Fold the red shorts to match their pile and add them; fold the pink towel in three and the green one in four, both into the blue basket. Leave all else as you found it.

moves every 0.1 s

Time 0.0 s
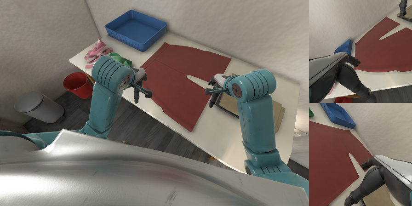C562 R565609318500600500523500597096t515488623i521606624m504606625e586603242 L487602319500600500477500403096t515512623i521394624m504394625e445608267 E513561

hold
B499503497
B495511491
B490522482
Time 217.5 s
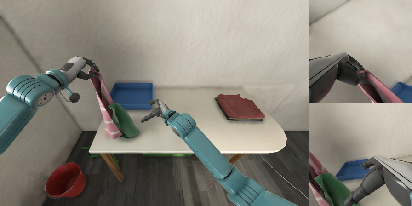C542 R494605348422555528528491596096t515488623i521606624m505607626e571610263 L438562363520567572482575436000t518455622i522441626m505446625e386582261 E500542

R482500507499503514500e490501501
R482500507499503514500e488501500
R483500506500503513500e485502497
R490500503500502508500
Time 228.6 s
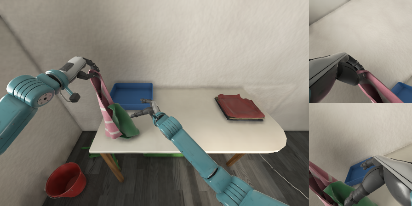C542 R480606355411534531533500594096t515488623i521605625m505606626e563610264 L438562363520567572482575436000t518455622i522441626m505446625e386582262 E500542

R469519525500495500500t500505501m499495500
R470518523500495500500t500508501i500493500m499494500
R471516519500495500500t500511501m500494500e483481525
R472514515500496499500t500510500i500495500m500493500e485479526
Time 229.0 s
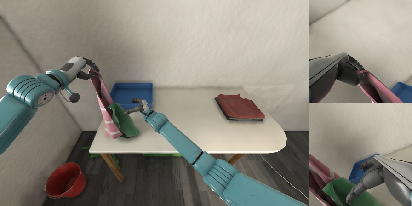C542 R468613364409534525526500597084t515498625i521596625m504598625e554603274 L438562363520567572482575436000t518455622i522441626m505446625e386582261 E500542

R472513513500498499500t500507500i500494500m500495500e480480520
R471513510m500495500e472481513
R471512508t500495499m500498500e467482509
R473510507t500509501i500489501m500491500e465482506
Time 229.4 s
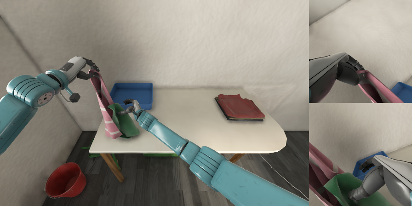C542 R455618368409534523525500597076t515501625i521590625m504592625e543595280 L438562363520567572482575436000t518455622i522441626m505446625e386582262 E500542

R479507505t500500499i500499500m500499500e469484503
R485505503t501510500i500494500m500498500e477487500
R492503500500500500500t500495499i500504499m500501500
Rt500498500i500503500
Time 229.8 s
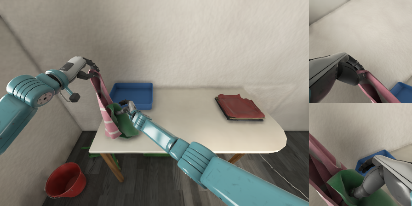C542 R450620369409534523525500597067t515506625i521587625m504589625e534590281 L438562363520567572482575436000t518455622i522441626m505446625e386582261 E500542

R500500500
Rt500502500i500496500m500497500
Rt500503500i500495500m500495500
Rt500503500m500495500
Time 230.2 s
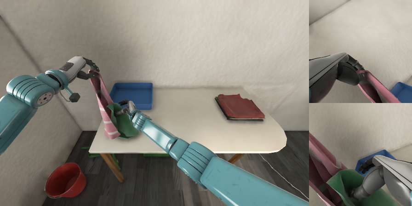C542 R450620369409534523525500597064t515507625i521585625m504586625e533590281 L438561363520567572482575436000t518455622i522441626m505446625e386582261 E500542

Rt500503500i500498500m500496500
Rt500503500m500498500
Ri500497500
Rt500510499i500492499m500496499
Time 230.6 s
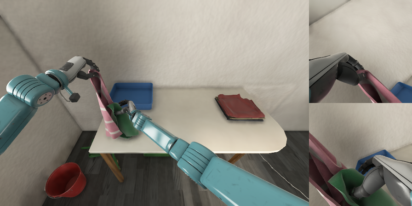C542 R450620369409534523525500597058t515510625i521582625m504583625e533590281 L438561363520567572482575436000t518455622i522441626m505446625e386582261 E500542

Rt500500499i500499500m500499500
Rt500508500i500495500m500496500
Rt500501500i500498500m500498500
Rt500505500i500497500
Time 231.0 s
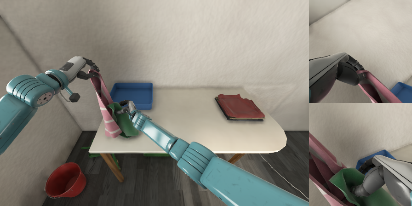C542 R450620369409534523525500597048t515516624i521577625m504579625e533590281 L438561363520567572482575436000t518455622i522441626m505446625e386582261 E500542

Rt501517497i500489498m500494499
Rt500503500i500497500m500496500
Rt500502501i500497501m500496501
Ri500500501m500496501
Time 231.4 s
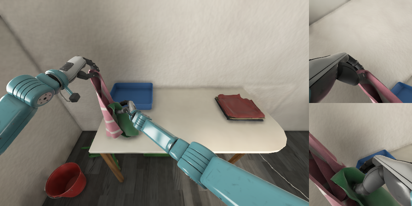C542 R450620369409534523525500597037t515522624i521572625m504575625e533590281 L438561363520567572482575436000t518455622i522441626m505446625e386582261 E500542

Rm500496500
Rt501513497i500491498m500495499
Rt502525493i499484496m500492498
Rt502527491i499482495m500491497
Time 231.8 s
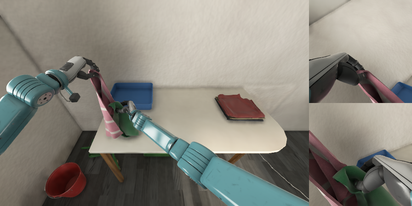C542 R450620369409534523525500597010t517539621i520560623m504567624e533590281 L438561363520567572482575436000t518455622i522441626m505446625e386582261 E500542

Rt503528487i499481493m500489496
Rt503522489i500483493m500491497
Rt503523489i500482493m500493498
Ri499481493m500494499
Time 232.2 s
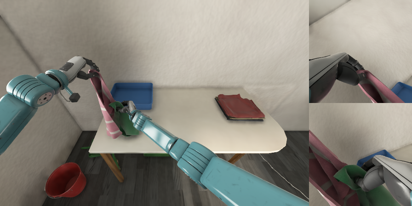C542 R450620369409534523525500597002t517543620i521559623m504560622e533590281 L438561363520567572482575436000t518455622i522441626m505446625e386582261 E500542

Rt502524487i498480492m501493498
Rt503526487i499478491m501492498
Rt505526486
Rt504527486i501477490m500491497
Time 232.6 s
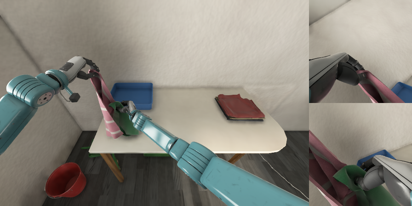C542 R450620369409534523525500597000t518543621i526557624m505557623e533590281 L438561363520567572482575436000t518455622i522441626m505446625e386582261 E500542

Rt502528485i494478490m500491497
hold
Ri498476489m500492497
Rt504529484i497475488m500491496
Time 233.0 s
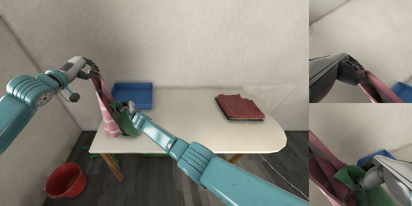C542 R450620369409534523525500597000t516543621i522557625m504556623e533590281 L438561363520567572482575436000t518455622i522441626m505446625e386582261 E500542

hold
Rm501491496
Ri498474488
hold
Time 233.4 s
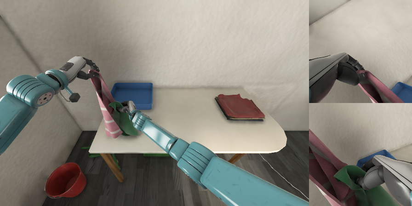C542 R450620369409534523525500597000t516543622i522557625m503555623e533590281 L438561363520567572482575436000t518455622i522441626m505446625e386582261 E500542

Rt505530483m501491496
Rm501490496
Rt504531483i497474487
hold
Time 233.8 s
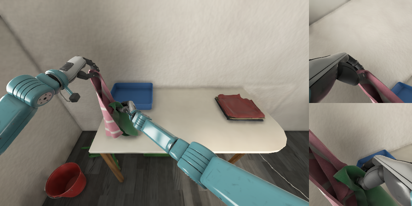C542 R450620369409534523525500597000t516543622i522557625m503555624e533590281 L438561363520567572482575436000t518455622i522441626m505446625e386582261 E500542

Rt504532482m501490495
hold
Ri497473487
hold
hold
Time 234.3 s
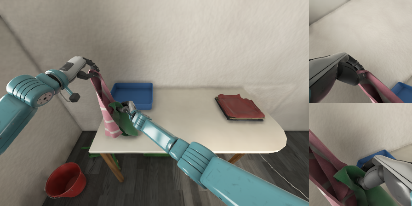C542 R450620369409534523525500597000t515543622i521557626m503555624e533590281 L438561363520567572482575436000t518455622i522441626m505446625e386582261 E500542

Rt505533482i498473486
hold
hold
Ri498472486m502489494
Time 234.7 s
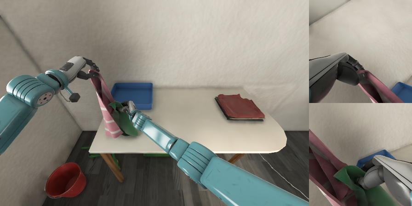C542 R450620369409534523525500597000t515543623i521557626m503555624e533590281 L438561363520567572482575436000t518455622i522441626m505446625e386582261 E500542

Rt505533481
hold
hold
hold
hold
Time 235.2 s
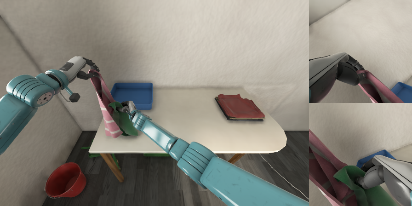C542 R450620369409534523525500597000t516543623i522557626m505555624e533590281 L438561363520567572482575436000t518455622i522441626m505446625e386582261 E500542

hold
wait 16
R505487498500501500500
R509476496500503500500e530507507
R512473493500503500500e534503511
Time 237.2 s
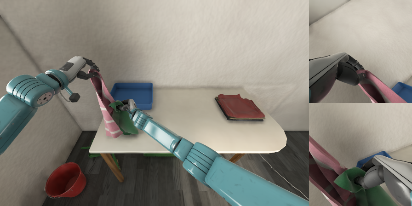C542 R452615368410534525527500596000t516543623i522557626m505555624e540591282 L438561363520567572482575436000t518455622i522441626m505446625e386582261 E500542

R513473493500503500500e532498513
R514476494500503500500e530495512
R516478495500503500500e527494511
R518480496500503500500e524496507
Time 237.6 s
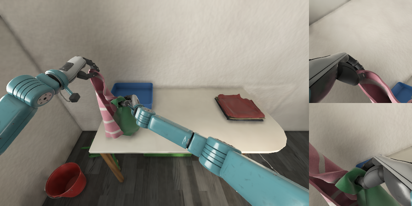C542 R458605366411534530532500595000t516543623i522557626m505555624e552590287 L438562363520567572482575436000t518455622i522441626m505446625e386582261 E500542

R520481496500503500500e522500503
R521482496500503500500e522501501
R523483496500504500500e522501501
R526484497501504500500e523500500
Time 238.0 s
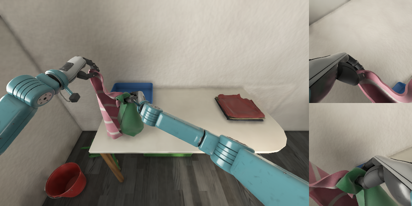C542 R467597364413535534537500593000t516543623i522557626m505555624e562590288 L438561363520567572482575436000t518455622i522441626m505446625e386582261 E500542

R528485497500504500500e524500498
R530487497500504500500e524500497
R529490497500504500500e523501497
R518495499e515501498
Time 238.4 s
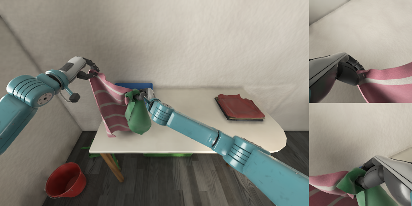C542 R480592363415535540542500591000t516543623i522557626m505555624e572590287 L438562363520567572482575436000t518455622i522441626m505446625e386582261 E500542

R506498500e505500499
R500499500e501500500
hold
hold
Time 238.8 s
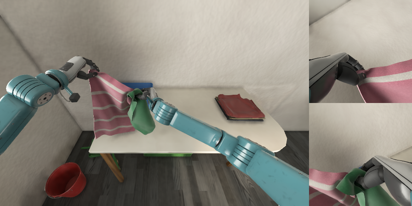C542 R481591363415535540543500590000t516543623i522557626m505555624e573590287 L438561363520567572483575436000t518455622i522441626m505446625e386582261 E500542

hold
hold
hold
hold
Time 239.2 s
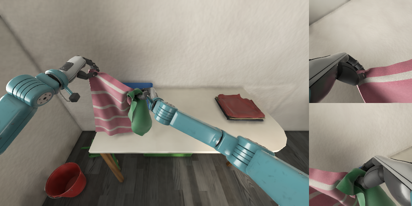C542 R481591363415535540543500590000t516543623i522557626m505555624e573590287 L438561363520567572482575436000t518455622i522441626m505446625e386582261 E500542

hold
hold
hold
hold
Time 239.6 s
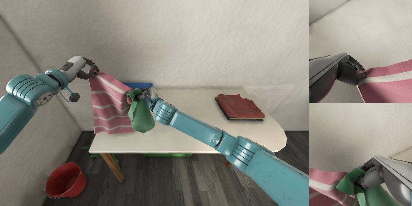C542 R481591363415535540543500590000t516543623i522557626m505555624e573590287 L438561363520567572482575436000t518455622i522441626m505446625e386582261 E500542

hold
hold
hold
hold
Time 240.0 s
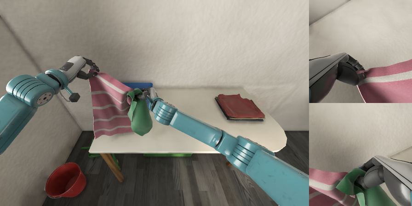C542 R481591363415535540543500590000t516543623i522557626m505555624e573590287 L438561363520567572482575436000t518455622i522441626m505446625e386582261 E500542

hold
hold
hold
hold
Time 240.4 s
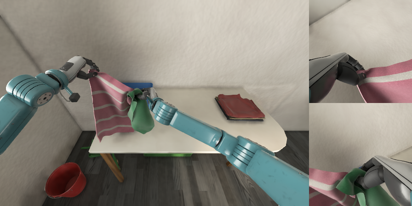C542 R481591363415535540543500590000t516543623i522557626m505555624e573590287 L438561363520567572482575436000t518455622i522441626m505446625e386582261 E500542

hold
hold
hold
hold
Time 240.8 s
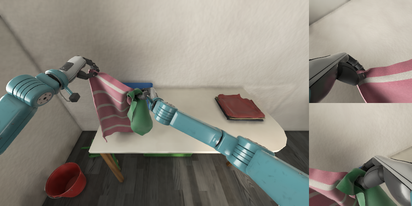C542 R481591363415535540543500590000t516543623i522557626m505555624e573590287 L438561363520567572482575436000t518455622i522441626m505446625e386582261 E500542

hold
hold
hold
hold
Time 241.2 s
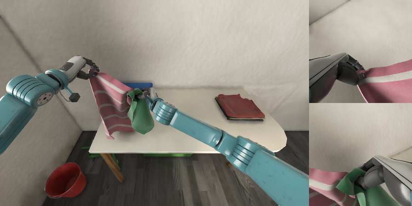C542 R481591363415535540543500590000t516543623i522557626m505555624e573590287 L438561363520567572482575436000t518455622i522441626m505446625e386582261 E500542

hold
hold
hold
hold
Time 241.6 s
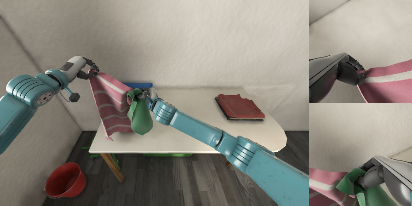C542 R481591363415535540543500590000t516543623i522557626m505555624e573590287 L438561363520567572482575436000t518455622i522441626m505446625e386582261 E500542

hold
hold
hold
hold
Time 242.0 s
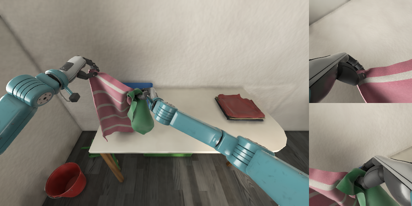C542 R481591363415535540543500590000t516543623i522557626m505555624e573590287 L438561363520567572482575436000t518455622i522441626m505446625e386582261 E500542

hold
hold
hold
hold
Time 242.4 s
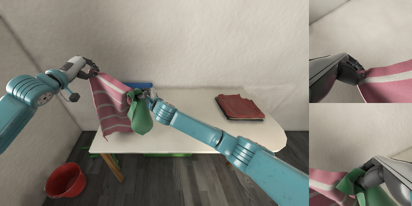C542 R481591363415535540543500590000t516543623i522557626m505555624e573590287 L438561363520567572482575436000t518455622i522441626m505446625e386582261 E500542

hold
hold
hold
R504498500
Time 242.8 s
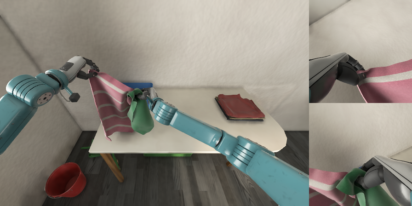C542 R481591363415535540543500590000t516543623i522557626m505555624e573590287 L438561363520567572482575436000t518455622i522441626m505446625e386582261 E500542

R509495500500501500500
R512494500
R511494499500501500500
R511494500500501500500
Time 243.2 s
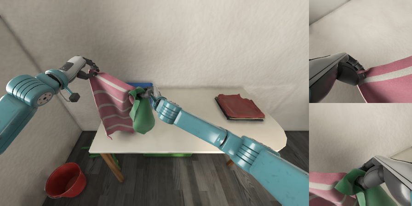C542 R485589363416535541544500590000t516543623i522557626m505555624e576590286 L438561363520567572482575436000t518455622i522441626m505446625e386582261 E500542

R511494500
R511494500500501500500
R511494500500502501500e509496500
R510494500
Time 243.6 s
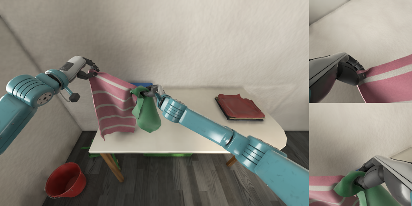C542 R490587363416534543546500589000t516543623i522557626m505555624e580589286 L438561363520567572482575436000t518455622i522441626m505446625e386582261 E500542

R510494500501501500500
R511493500
R511494500500501500500
R512494500
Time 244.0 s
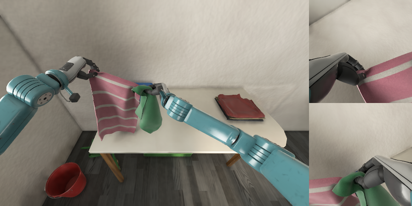C542 R494584363417534544547500588000t516543623i522557626m505555624e584588286 L438562363520567572482575436000t518455622i522441626m505446625e386582261 E500542

R511494500500501500500
R507496500
hold
hold
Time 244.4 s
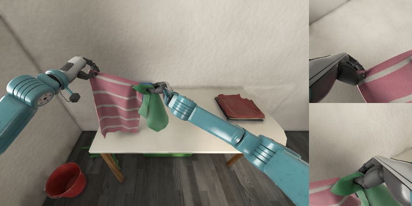C542 R497583363417534545547500588000t516543623i522557626m505555624e586587285 L438562363520567572482575436000t518455622i523441626m505446625e386582261 E500542

hold
hold
hold
hold
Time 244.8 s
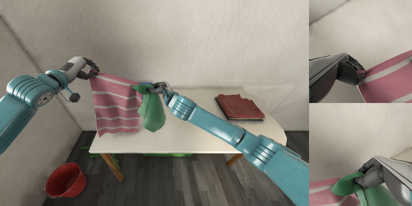C542 R497583363417534545547500588000t516543623i522557626m505555624e586587285 L438562363520567572482575436000t518455622i523441626m505446625e386582261 E500542

hold
hold
hold
hold
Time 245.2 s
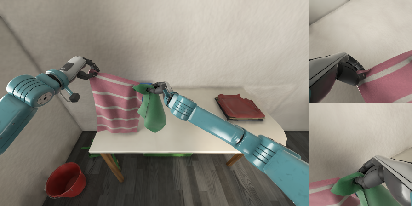C542 R497583363417534545547500588000t516543623i522557626m505555624e586587285 L438562363520567572482575436000t518455622i523441626m505446625e386582261 E500542

hold
hold
hold
hold
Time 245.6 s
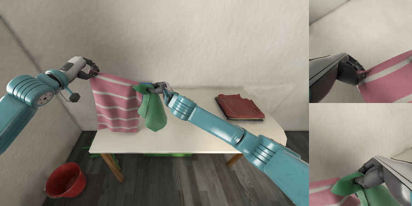C542 R497583363417534545547500588000t516543623i522557626m505555624e586587285 L438562363520567572482575436000t518455622i523441626m505446625e386582261 E500542

hold
hold
hold
hold
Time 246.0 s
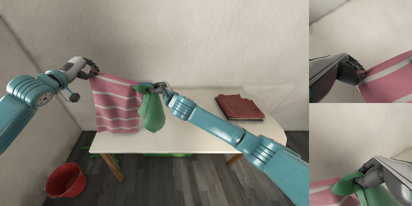C542 R497583363417534545547500588000t516543623i522557626m505555624e586587285 L438562363520567572482575436000t518455622i523441626m505446625e386582261 E500542

hold
hold
hold
hold
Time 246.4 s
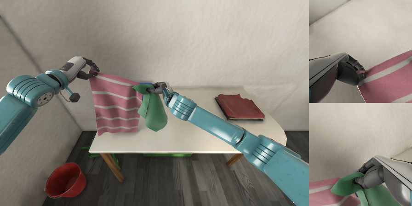C542 R497583363417534545547500588000t516543623i522557626m505555624e586587285 L438562363520567572482575436000t518455622i523441626m505446625e386582261 E500542

hold
hold
hold
hold
